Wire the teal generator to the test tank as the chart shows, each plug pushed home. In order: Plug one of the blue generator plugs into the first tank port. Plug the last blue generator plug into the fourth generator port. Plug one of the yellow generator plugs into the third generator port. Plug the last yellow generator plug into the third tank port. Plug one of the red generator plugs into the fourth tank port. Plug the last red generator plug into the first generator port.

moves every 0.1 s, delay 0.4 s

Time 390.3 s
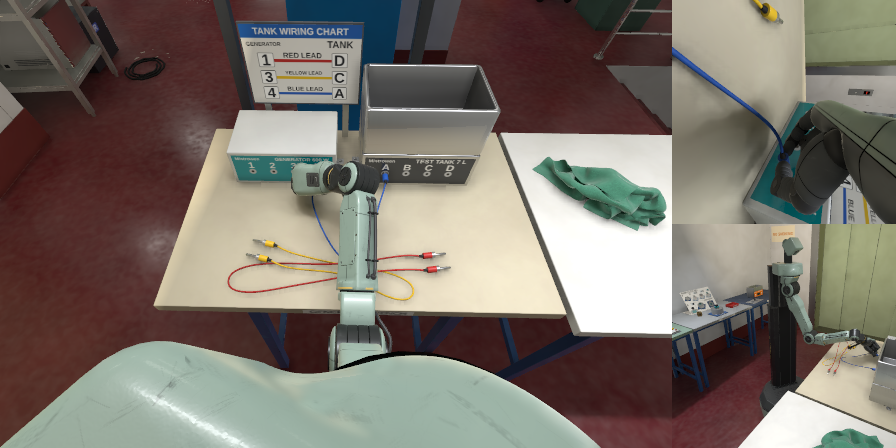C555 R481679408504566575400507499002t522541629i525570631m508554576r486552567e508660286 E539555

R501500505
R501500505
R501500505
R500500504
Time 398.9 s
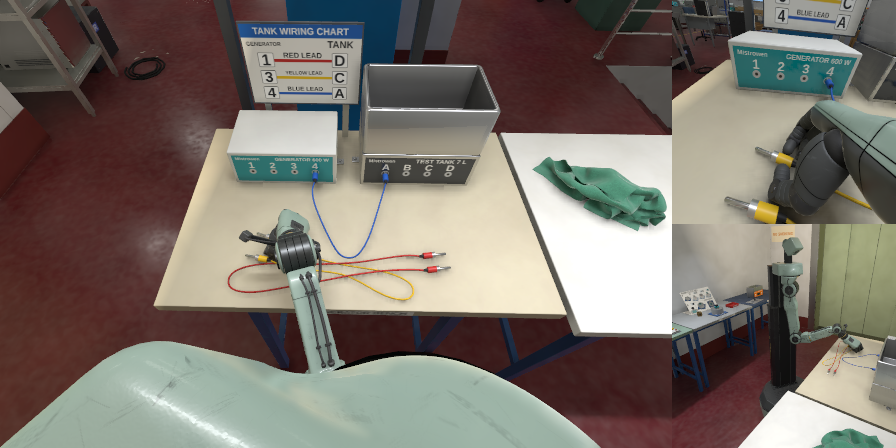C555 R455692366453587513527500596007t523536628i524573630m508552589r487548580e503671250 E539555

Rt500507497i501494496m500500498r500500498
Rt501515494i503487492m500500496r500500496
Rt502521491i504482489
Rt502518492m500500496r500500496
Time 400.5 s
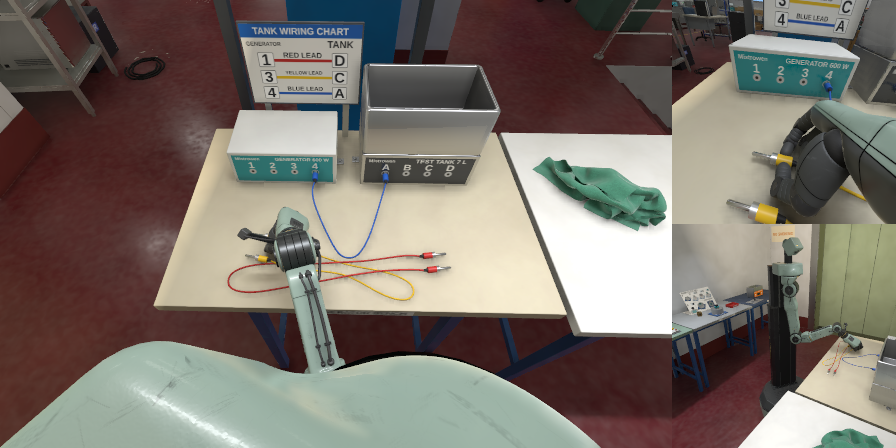C555 R455688366453587513527500596002t522539628i527566631m508552577r486550569e503671251 E539555

R507496514499529500500i501491495
R507499515499531500500t502508497m500500501
R507500515499532500500t502509496i502490494r500500501
R507500516499532500500
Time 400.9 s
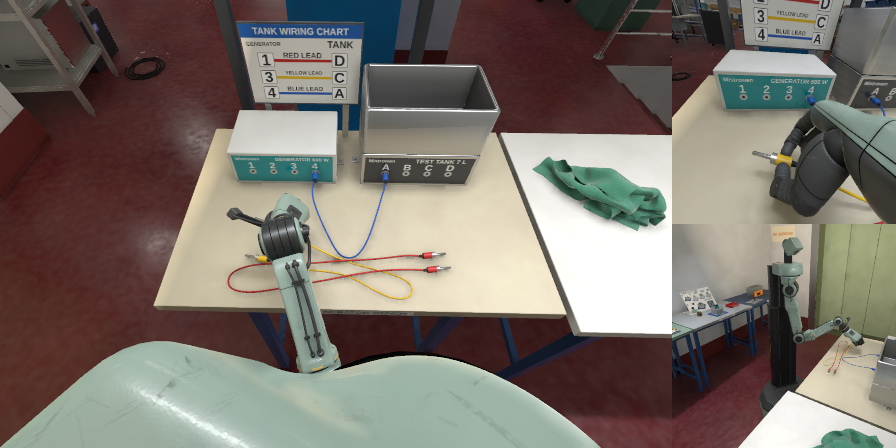C555 R457677368456587521544500590003t522538628i525567631m508554575r486552567e500670257 E539555

R507500516499531500500
R506500515499530500500
R506500515499528500500
R505503518499524500500
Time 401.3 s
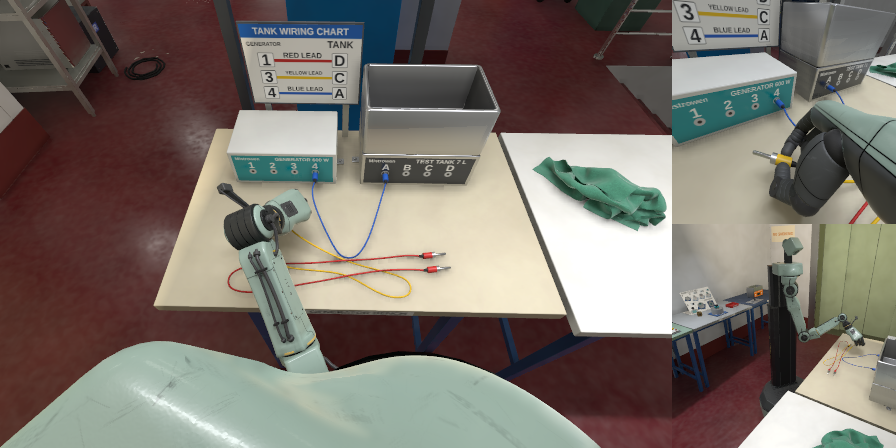C555 R461675376469587538580502560003t523538628i525567631m508554576r487552567e493667265 E539555

R504506520500519500500
R504508522500513499500
R503509522499507500500
R501509520500503500500
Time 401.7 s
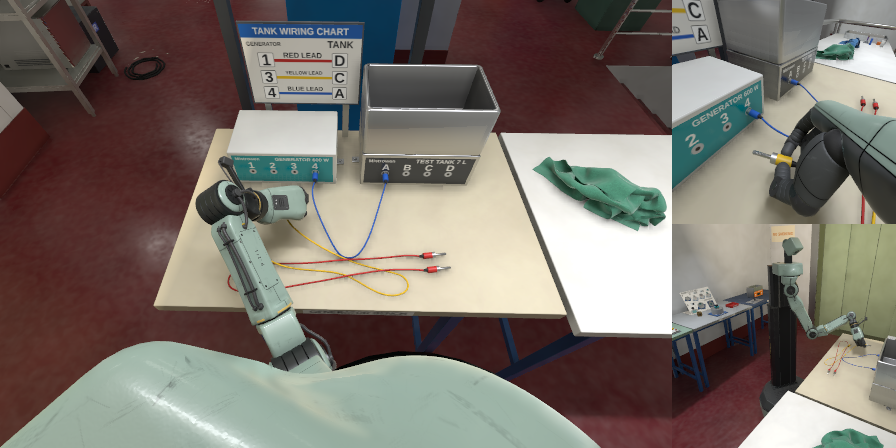C555 R465676383488588547598504518003t523538628i525567631m508554576r486552568e483660279 E539555

R500508516
R500505508
hold
Rt502507497i502492496
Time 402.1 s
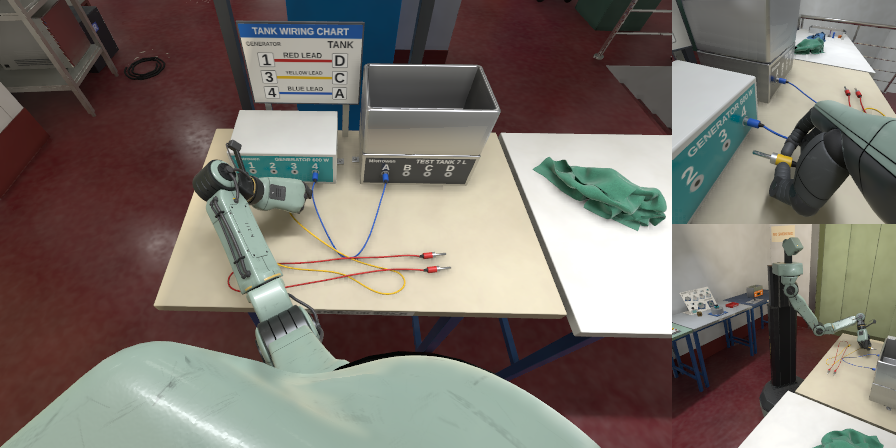C555 R467679392499588548600503497003t523538628i525567631m508554576r486552568e478653290 E539555

Rt502504498i501495497
R500500500t502503499i501496498
Rt501503499
hold
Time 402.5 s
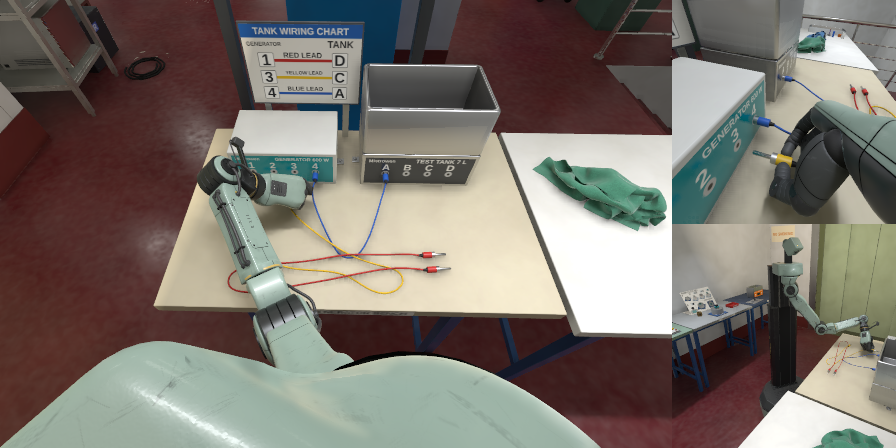C555 R467682397499588548600503496003t523538628i525567631m508554576r486552568e477651293 E539555

R501499504t501506498i501492496m500500501
R503499509500500501500t501509496i502490494
R503499513
R501499514t501510496i502489494m500500499
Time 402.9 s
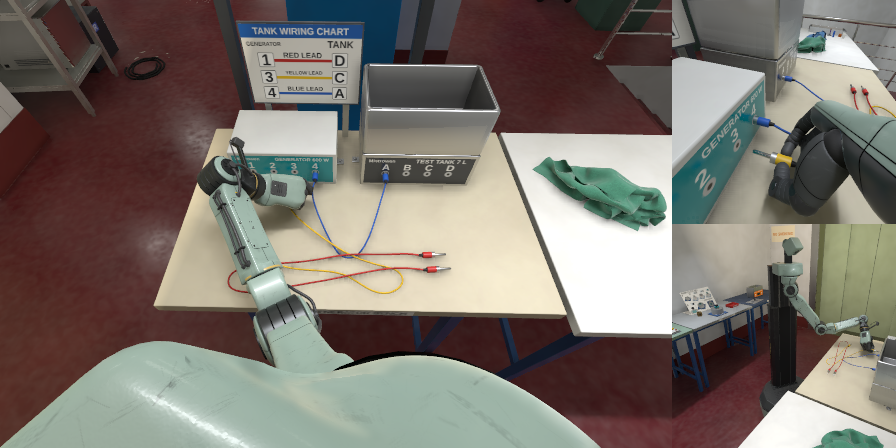C555 R467682397499588548600503496004t524538628i525567631m508554576r486552568e477651293 E539555

R500499511i501489495
R500500508
R501499507
R501499506
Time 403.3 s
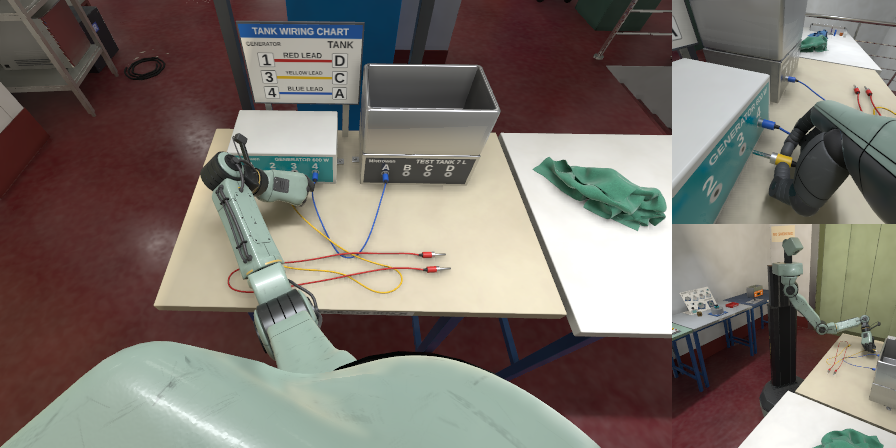C555 R467681401498588548600504496003t523538628i525567631m508554577r486552568e477649296 E539555

R500500505
R500500504
R500499504
R500500505t503512495i503487493
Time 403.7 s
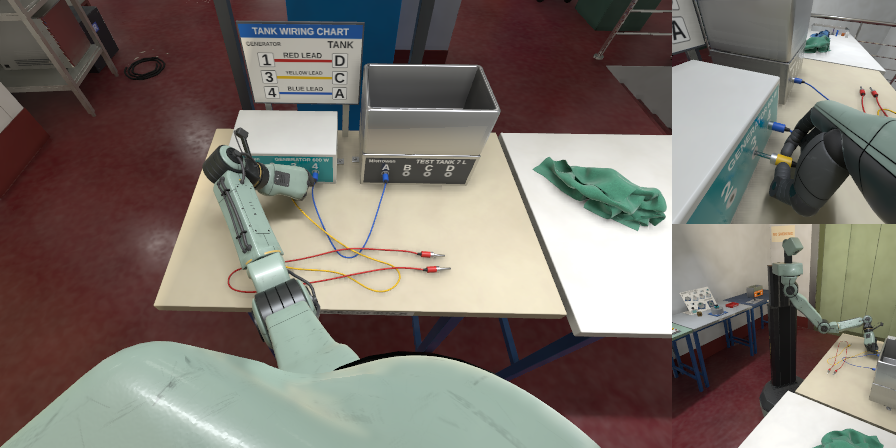C555 R467681405498588548600504496003t523538628i525566631m508554576r486552568e476646299 E539555

Rt503514494i503486491
Rt503516493i502483490
Rt503519491i500481487
Rt504520490i502480487
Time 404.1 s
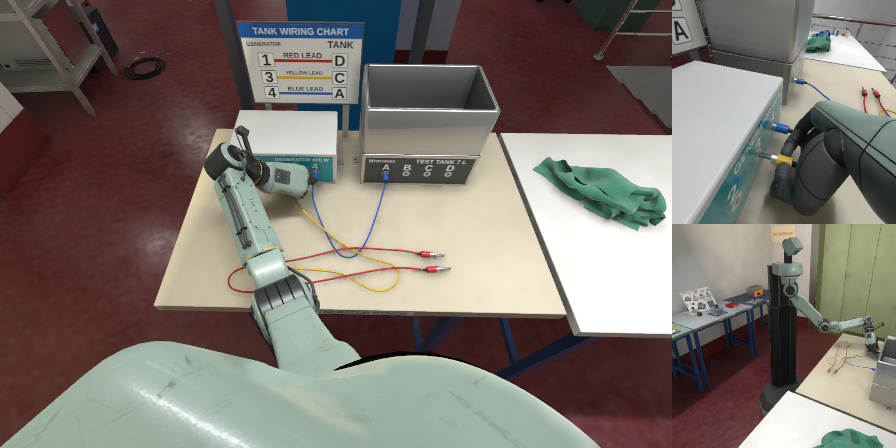C555 R467681407498588548600504496003t522538628i525566631m508554576r486552568e476645301 E539555

Rt504521489i503480486
Ri504480487
R500500502
R500500503
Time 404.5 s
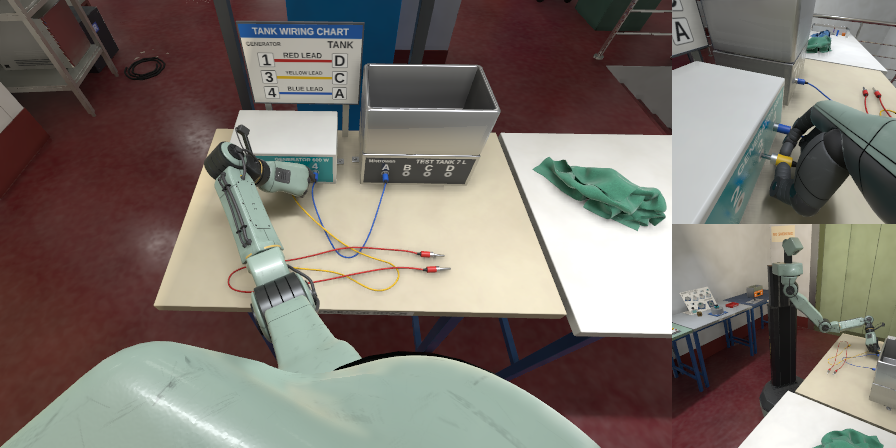C555 R467681407498588548600504496002t522538628i526566631m508554576r486552568e476644301 E539555

R500500505
R500500506
R500500506
R500500507
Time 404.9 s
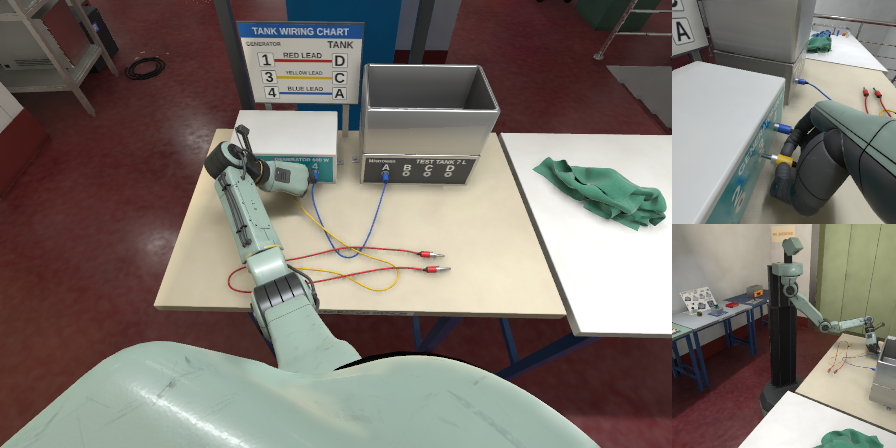C555 R467681408498588548600504496002t522538628i525566631m508554576r486552568e476644301 E539555

R500500509
R500500510
R500501511t504521490
R500501511
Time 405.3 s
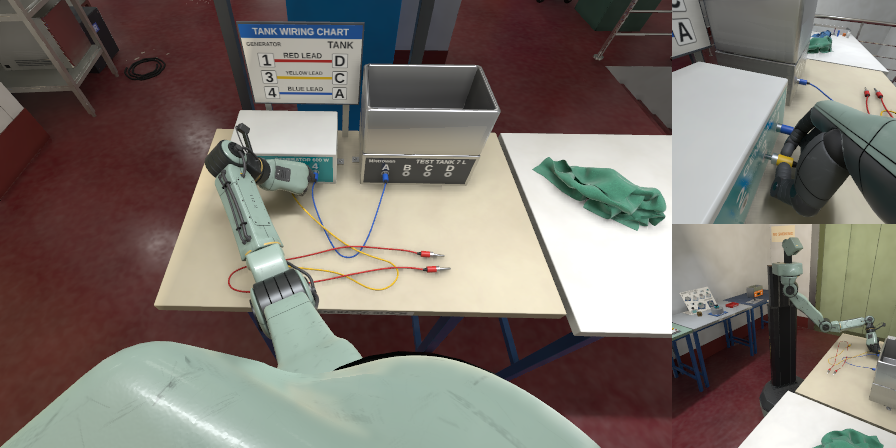C555 R467681409498588548600504496002t521539628i525566631m508554576r486552568e475643303 E539555

R500500509
R500501509
R500501509
hold
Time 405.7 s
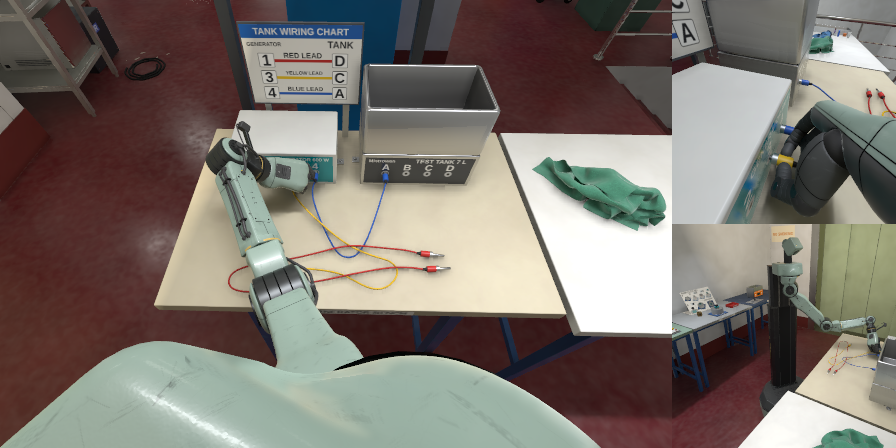C555 R467681411499587548600504496002t521539628i525566631m508554575r486552568e475642304 E539555

hold
R500501505
R500501501
R500501499
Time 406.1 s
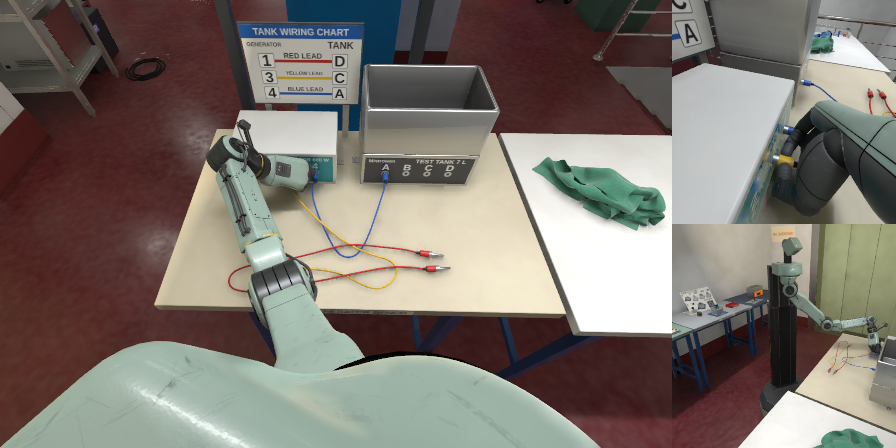C555 R467681413499587548600504496002t520539628i525566631m508554575r486552568e475640306 E539555

R500501497
R500501496
hold
hold
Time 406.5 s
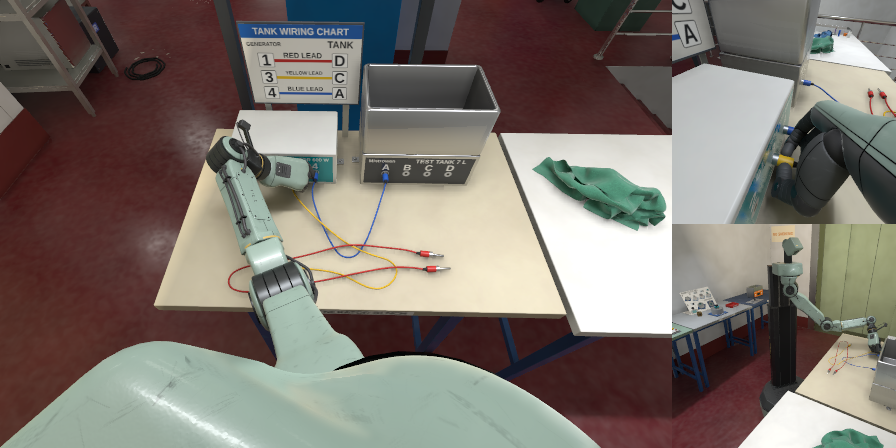C555 R467681412498587549600504496002t521539628i525566631m508554575r486552568e475641305 E539555

R501501499t501511495i502489494
R501501501t499500500i500499500
Rt500499500i500501500
R500501500
R500501499t501499499i500500499
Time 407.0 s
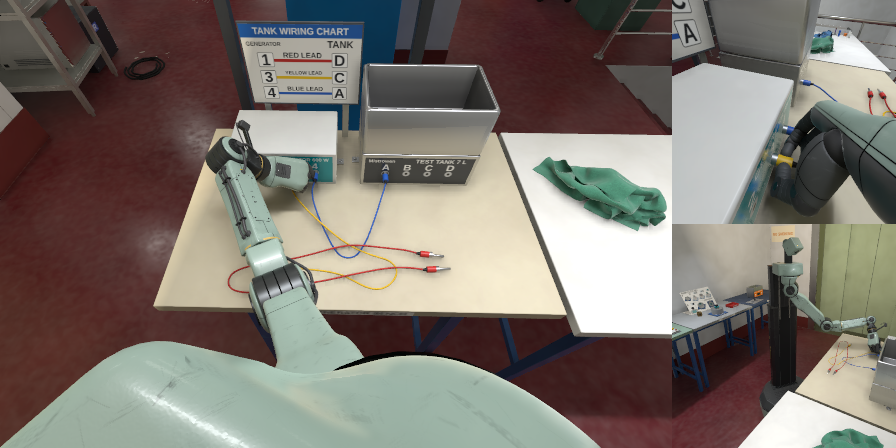C555 R467681411498587548600504496002t521538628i525566631m508554575r486552568e475641304 E539555

R500499499t501499500i500500499
R500495497t500495500i499504499m500500501r500500501
R500490494t501493500i499511499m500499506r500498505
R500484490500498500500t501495500m500499507r500497508
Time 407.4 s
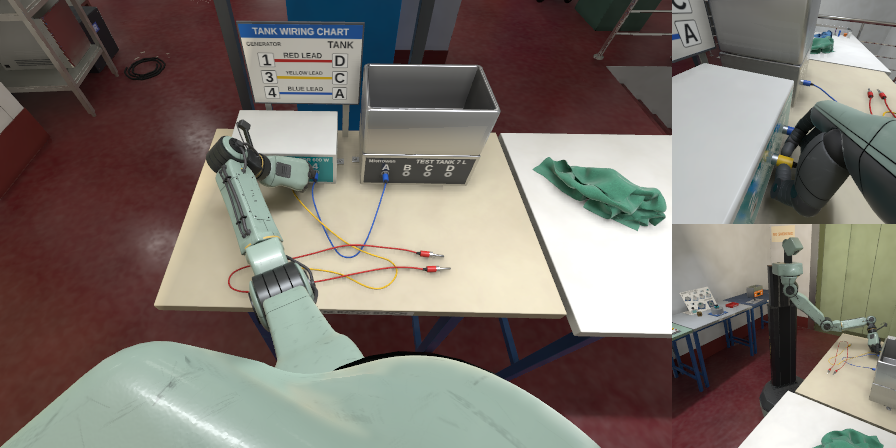C555 R467681412498588548600504496005t521537629i524568632m508554575r486552568e475641305 E539555

R499479486500496500500t501500500i499506500m500500507r500497508
R498480480500492499500t500503500i500501500m500500507r500499506
R498485473500488499500t500500501i500501500m500499507r500500505
R497493469500484500500t500502500r500500503
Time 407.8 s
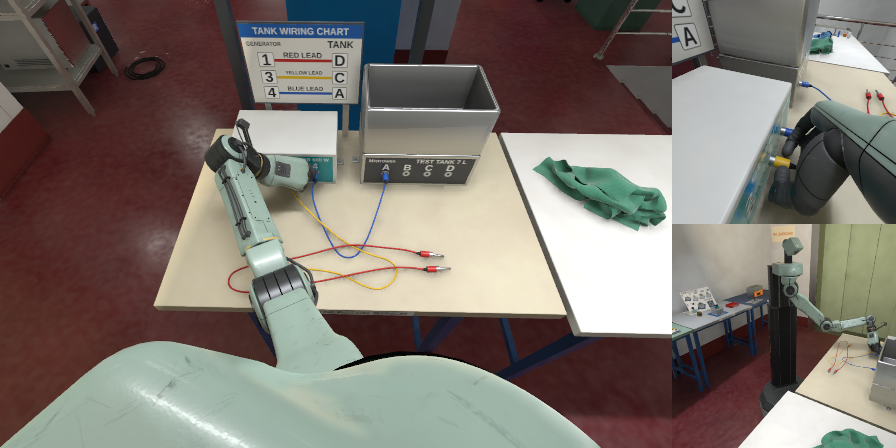C555 R467679410498588548600504496011t521532628i524572630m508554577r487551569e475642303 E539555

R497499467500480499500
R496503464500477499500
R495504460500474500500
R495504457500472499500
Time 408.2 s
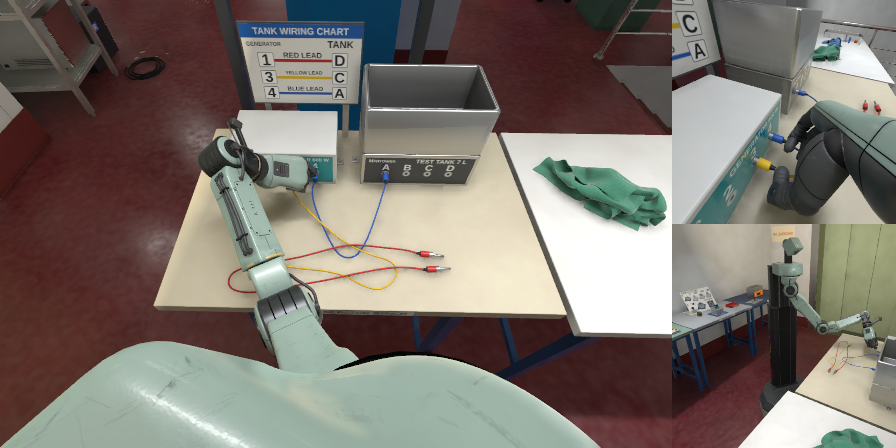C555 R467670401493588548600503509014t522532629i523578630m508553587r487549578e478650295 E539555

R495504456501471499500
R495504456501470500500
R495505456500470500500
R494505458500472500500
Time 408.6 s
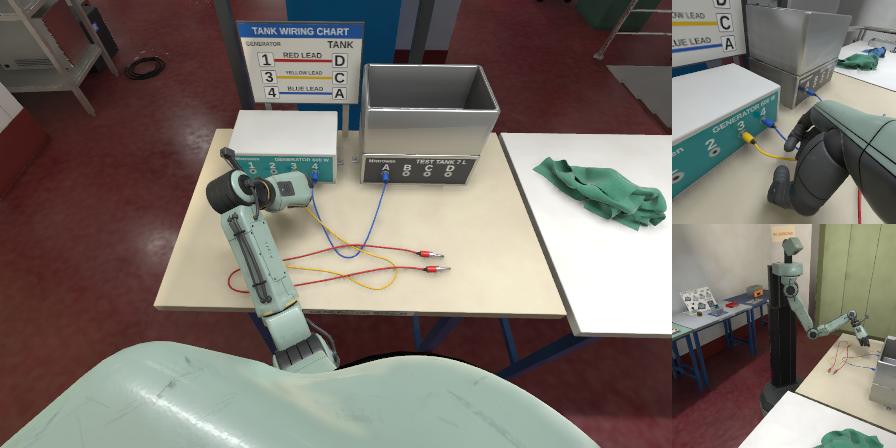C555 R464671384477588542590503543013t522534628i523579630m508552589r487549580e487662276 E539555

R494505462500474501500
R495507467500477501500
R497511474500482501500
R498515481500487500500
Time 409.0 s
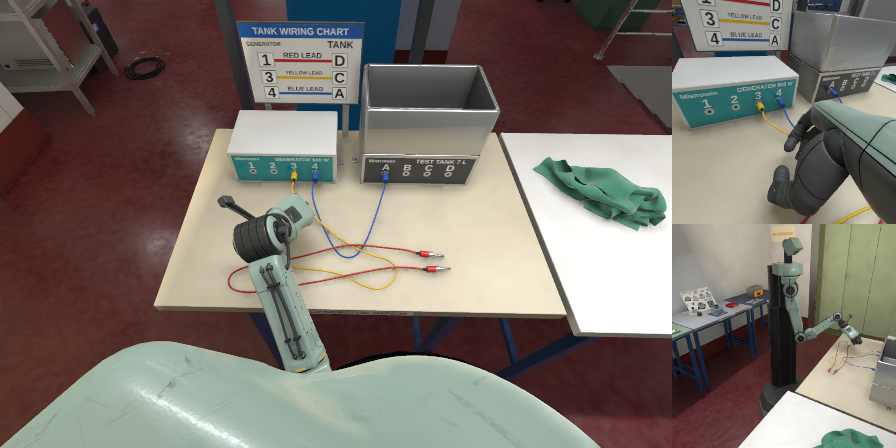C555 R462673364462588529563501578013t522534628i523579630m508552589r487549580e499670256 E539555

R499517490500493500500
R499514497
R500507500
hold
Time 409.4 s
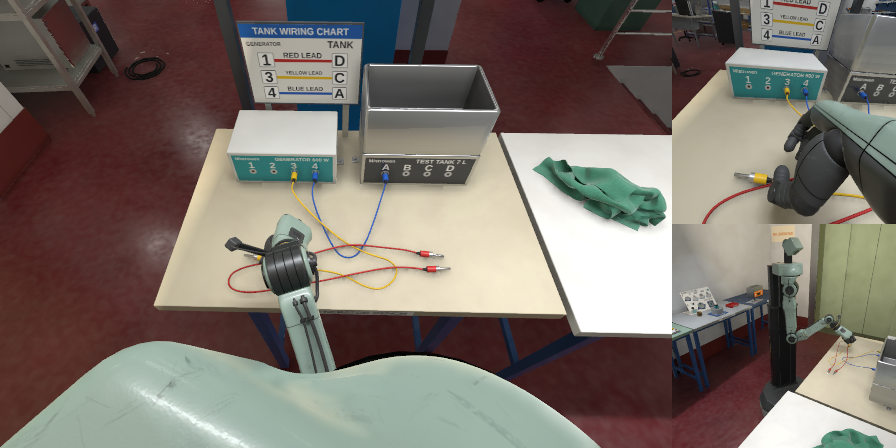C555 R459676349454588515532500595013t522534628i523579630m508552589r487549580e506672241 E539555

hold
R492503503500499500500
R484507507500497500500
R479508509500497500500
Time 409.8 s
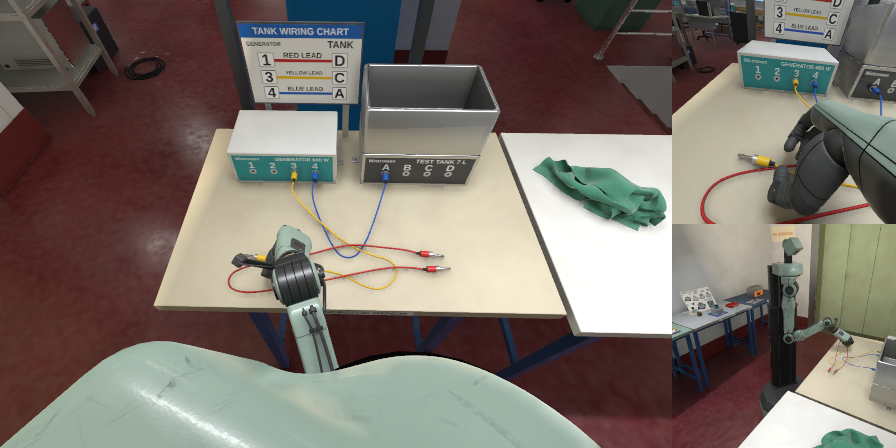C555 R459681346454588513526500597013t522534628i523579630m508552589r487549580e508672236 E539555

R478508510500497501500
R480509509
R483509507500498500500
R488509505
